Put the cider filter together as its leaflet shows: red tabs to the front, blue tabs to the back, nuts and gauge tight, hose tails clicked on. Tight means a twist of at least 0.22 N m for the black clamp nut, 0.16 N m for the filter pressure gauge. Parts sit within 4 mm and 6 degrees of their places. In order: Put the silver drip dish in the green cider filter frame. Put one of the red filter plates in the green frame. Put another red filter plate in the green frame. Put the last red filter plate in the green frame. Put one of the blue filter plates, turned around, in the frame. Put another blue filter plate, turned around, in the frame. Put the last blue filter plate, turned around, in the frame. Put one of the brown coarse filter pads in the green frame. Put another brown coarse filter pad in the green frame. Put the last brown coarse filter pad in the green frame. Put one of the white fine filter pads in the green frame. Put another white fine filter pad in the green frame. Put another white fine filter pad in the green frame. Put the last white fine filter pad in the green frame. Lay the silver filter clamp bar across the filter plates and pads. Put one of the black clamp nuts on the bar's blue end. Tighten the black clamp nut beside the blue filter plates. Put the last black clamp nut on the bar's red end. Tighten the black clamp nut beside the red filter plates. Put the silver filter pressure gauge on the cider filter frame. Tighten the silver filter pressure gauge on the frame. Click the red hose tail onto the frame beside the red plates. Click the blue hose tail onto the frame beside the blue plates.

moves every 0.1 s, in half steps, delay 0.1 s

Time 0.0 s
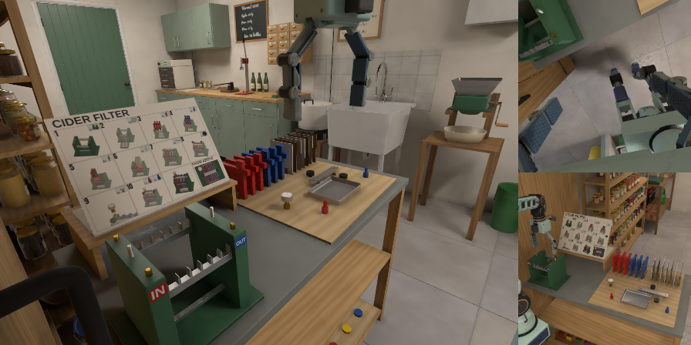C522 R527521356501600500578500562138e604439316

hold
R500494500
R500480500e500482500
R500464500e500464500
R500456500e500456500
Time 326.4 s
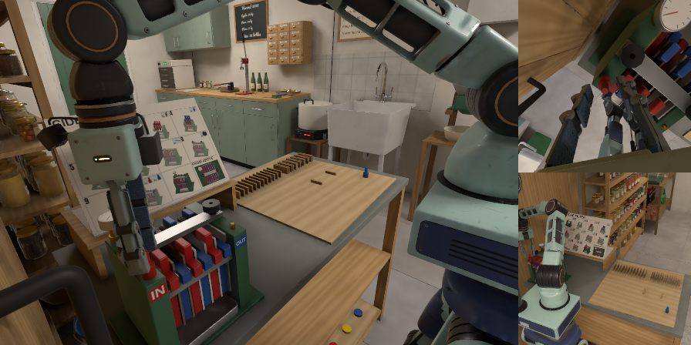C522 R457560331501600500483500598042e526465380

R548448561500518500500
R568462589500524500500e582440553
R580480603500528500500e593444557
R584496606499528497500e594450549
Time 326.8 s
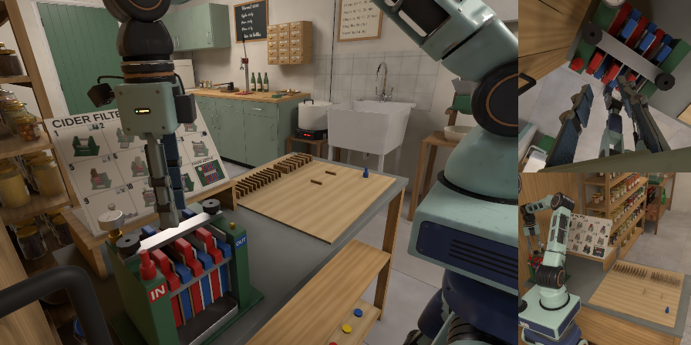C522 R471551348500600500499500600042e543453389

R587506609499530497500e595452539
R586512607501530498500e590460527
R586516607501530498500e586466519
R585518609501530498500e582472513
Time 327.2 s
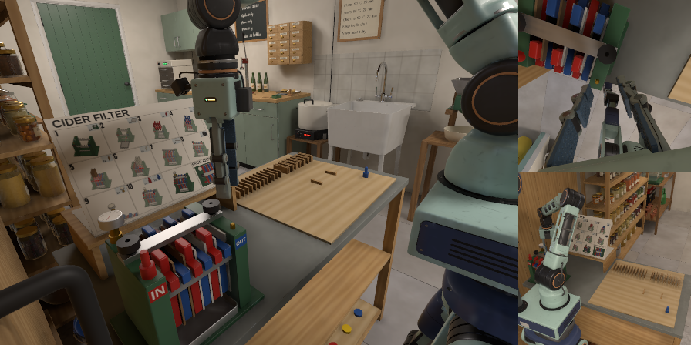C522 R490554372500600500522500598042e564443396

R583520608501528498500
R584522606501528498500
R582520604501528498500
R585520609501528498500e560490504
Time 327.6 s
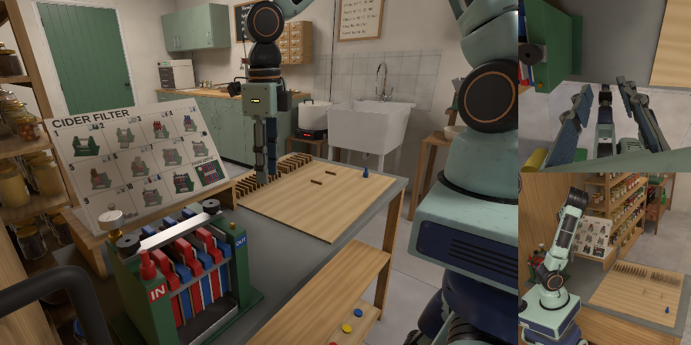C522 R508558395500600499543501590042e580438396

R584520606501528498500e554496509
R584522606501530498500e548500509
R586522607503530499500e545504510
R586520607503528499500e541508515
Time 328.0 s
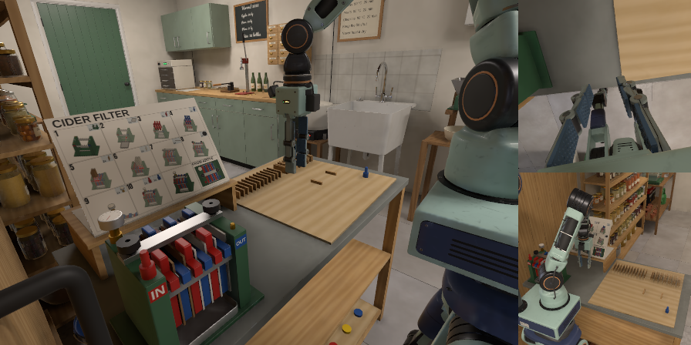C522 R527563418500600499562501579042e592438399

R584520606501528498500e540512521
R583522608501530498500e538516527
R583522608503528499500e537518529
R584520606503528499500e536522530
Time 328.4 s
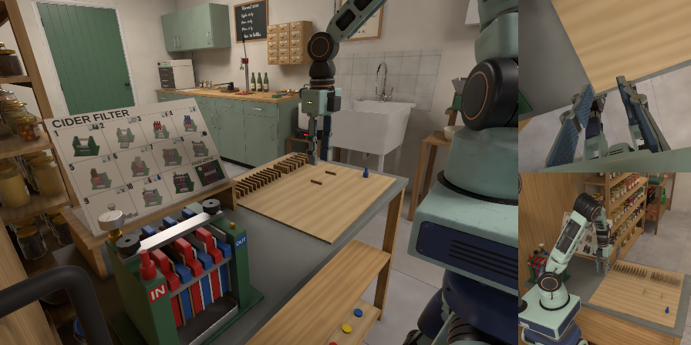C522 R545568441500600498577501564042e601442405

R585520609503530499500e535526534
R586520607503528499500e535530536
R584520604503528499500e532534538
R582520606503528499500e530540539
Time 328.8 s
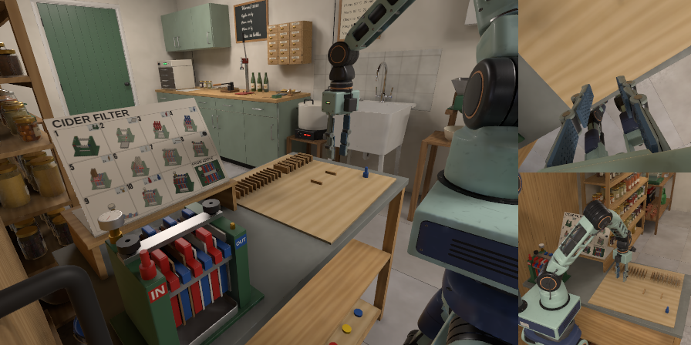C522 R564572465500600499589501545042e610449413

R583522608501530498500e528546543
R582522606501528498500e526548544
R582522604503528499500e525552541
R579524603503528499500e520558542
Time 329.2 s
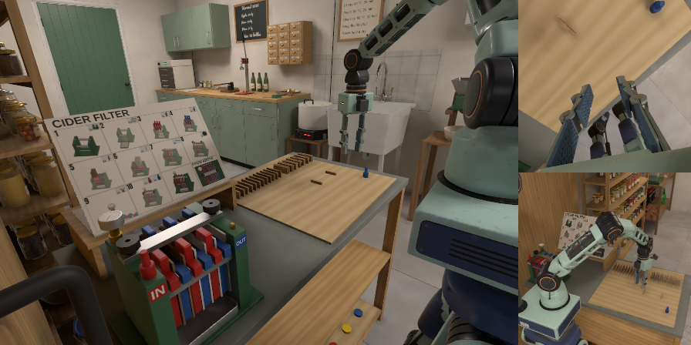C522 R582577487500600498597500525042e616460423

R577526600503528499500e518564543
R571530594503526499500
R566534588503526499500
R560544582503524499500
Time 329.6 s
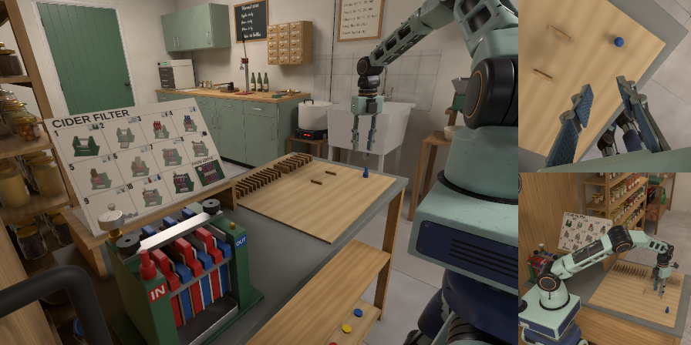C522 R599583508500600498600500504042e619476433

R548552566503520499500
R531556541504514499500
R509552518
R498532506
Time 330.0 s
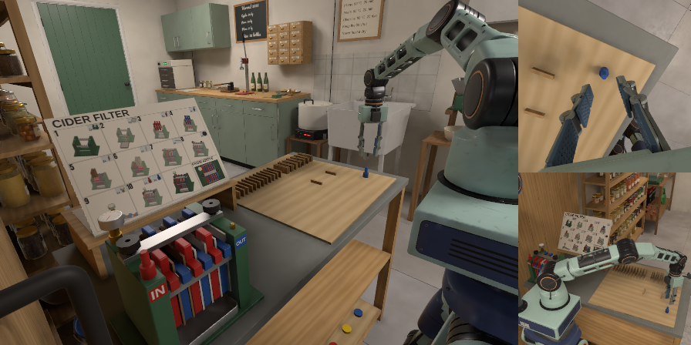C522 R606595518500600498600500494042e619490439

R495510503
hold
R498498499500500500500
hold
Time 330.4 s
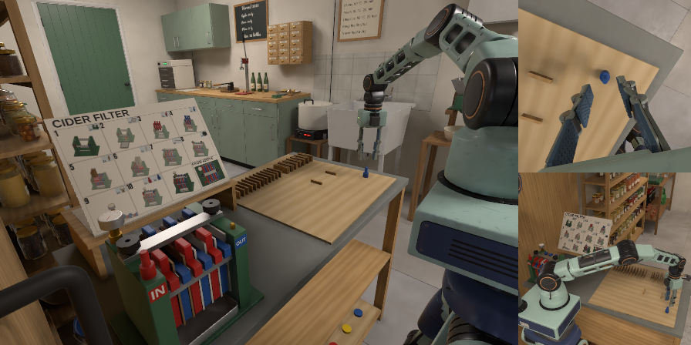C522 R606596518500600499600500494042e618490439

hold
R498518499
R499536497
R501546498
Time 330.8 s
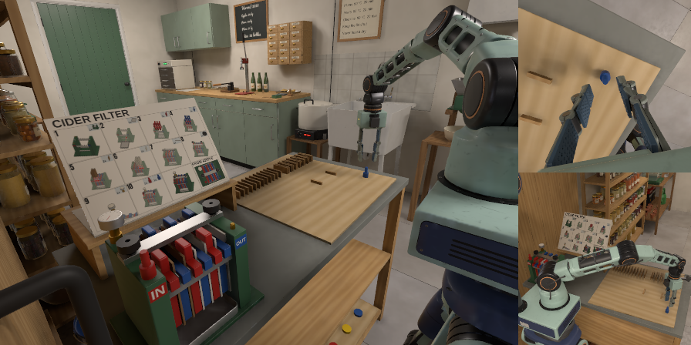C522 R605600518500600499600500494042e618492440

R501546498e506530506
R501544498
R500536500
R500520500
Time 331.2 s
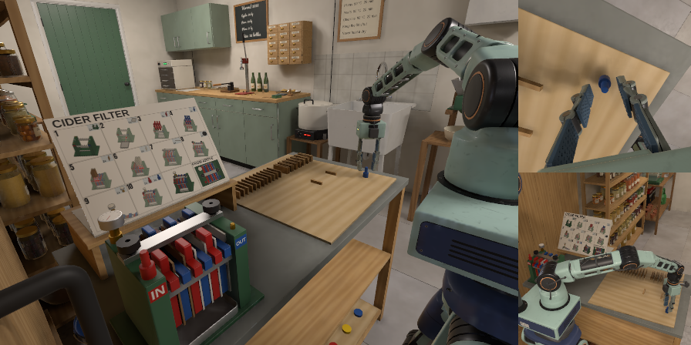C522 R606609517500600499600500494042e618498441

hold
hold
hold
R500500500500500500460
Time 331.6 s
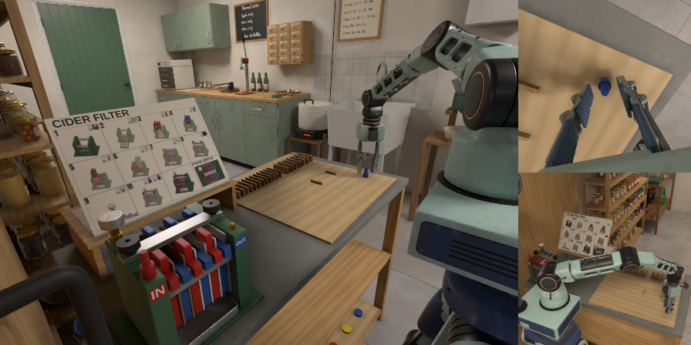C522 R606610517500600499600500494042e619499442

R500500500500500500460
R500500500500500500460
hold
hold
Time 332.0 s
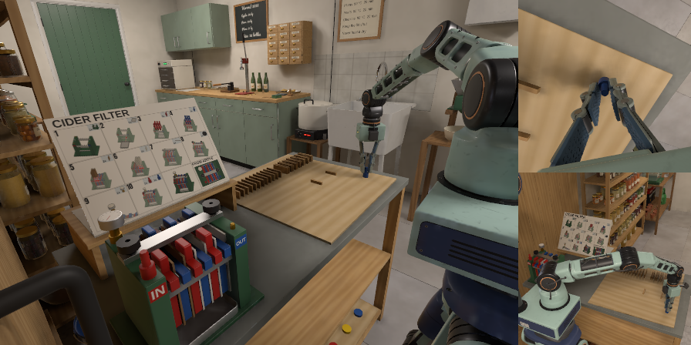C522 R606610517500600499600500494012e619499442

hold
hold
hold
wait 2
R498478499
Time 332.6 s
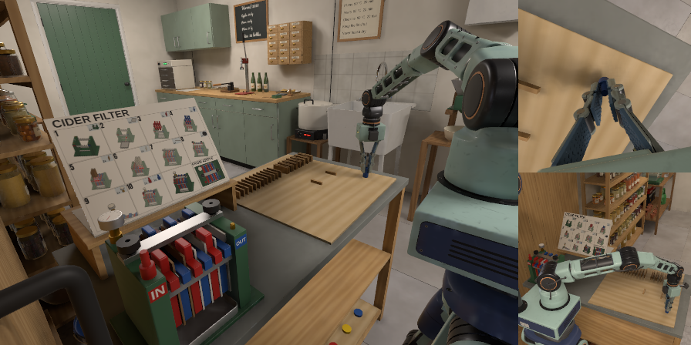C522 R606610517500600499600500494011e619499442

R495452496500498500500
R481430475500490500500
R462424448500482500500
R442428425500476500500
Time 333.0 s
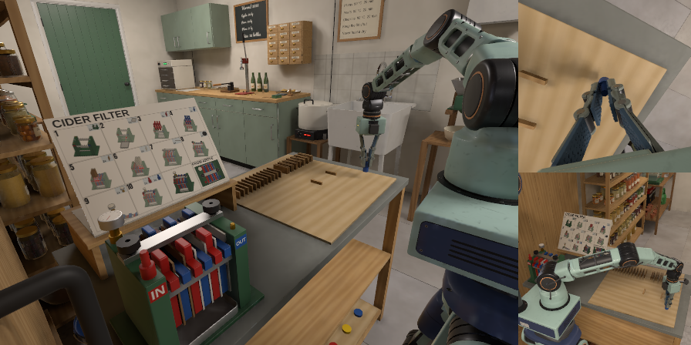C522 R603599514500600500600500499011e619484437

R430442409497472501500e497410457
R425454400496470501500e493420456
R425460400496470499500e486430458
R423464400498470499500
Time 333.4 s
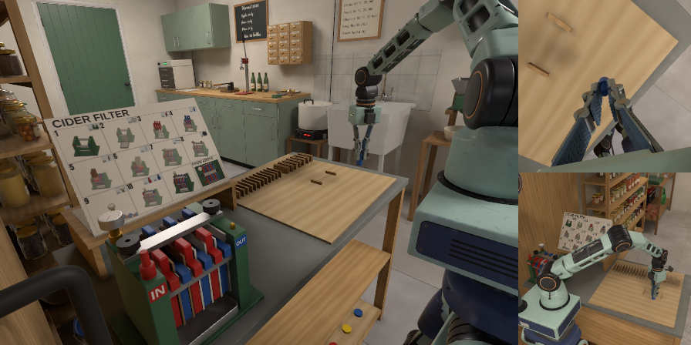C522 R588587494501600500598499520011e617465427

R420466397497470501500
R420466397497472501500
R419468399497472501500e475452459
R421468397497470501500e477458459
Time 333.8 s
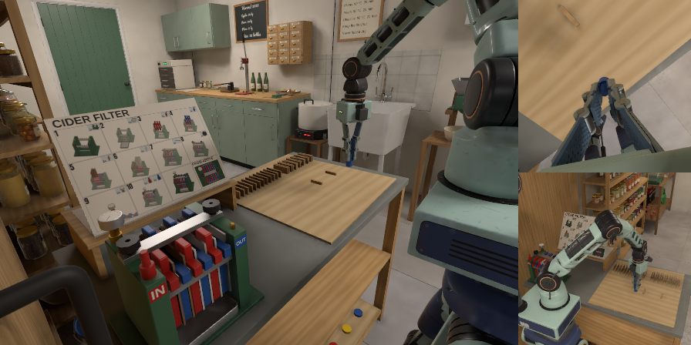C522 R571579471501600501591499541011e611452416

R423468398497470501500e471460459
R420468397497472501500e467464458
R417468398498472499500e467468460
R421468399498472499500
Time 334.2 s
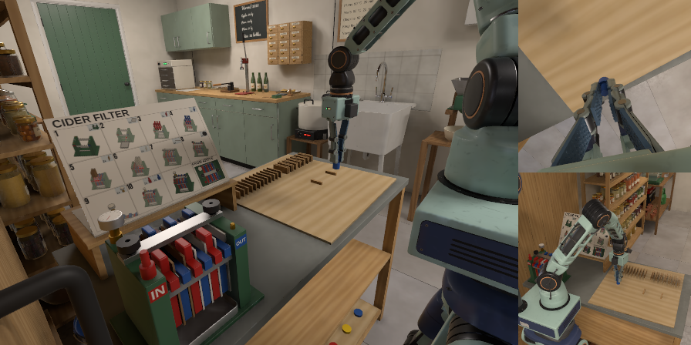C522 R554572449501600501580499560011e603443406

R421468397497470501500
R420468397497470501500
R421468399497472501500e471484472
R420466397497472501500e471488478
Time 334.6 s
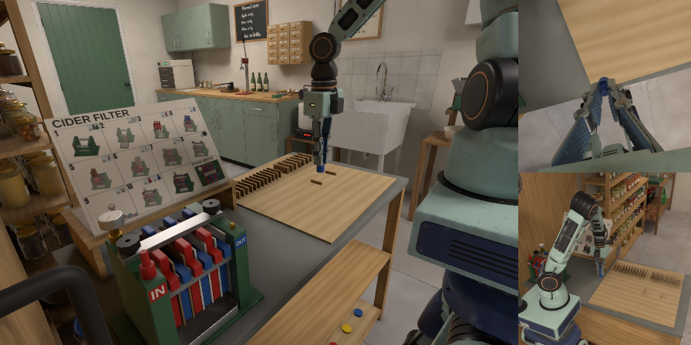C522 R537565427501600501565499576011e596437397

R421468397497470501500
R420468397497470501500
R421468399498472499500
R423470400498472499500
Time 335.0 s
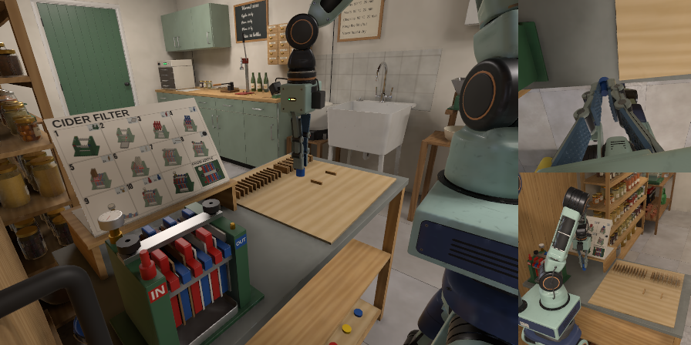C522 R520558404501600501547499588011e587435392

R423472400497472501500e456510507
R424476402497472501500
R427484407497474501500
R430492409497474501500
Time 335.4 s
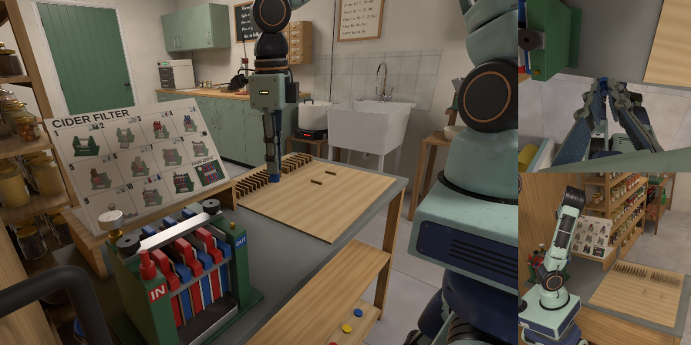C522 R503552383502600501527499596011e575438393

R434498412499474502500e431526507
R438510417499476502500
R445524428499480502500
R465540453499488502500
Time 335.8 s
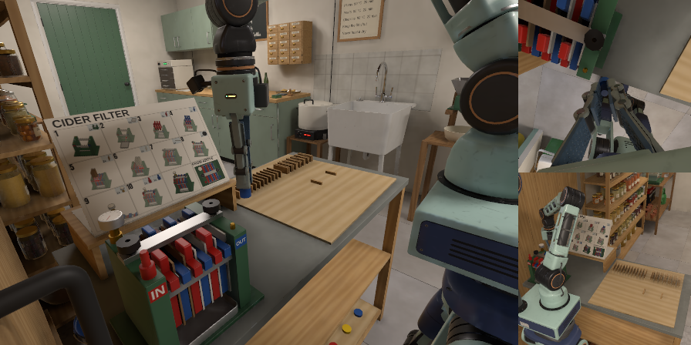C522 R489553365502600501509499600011e559444394

R485544481499494502500
R499530497
hold
hold
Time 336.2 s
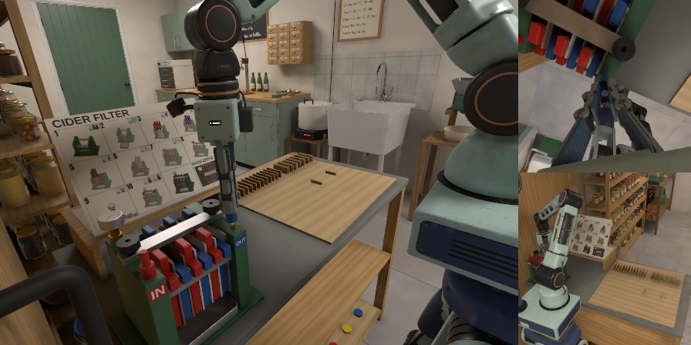C522 R486561360501600501504499600011e554447394

hold
R498502499
R498506499498500499500
R498508499
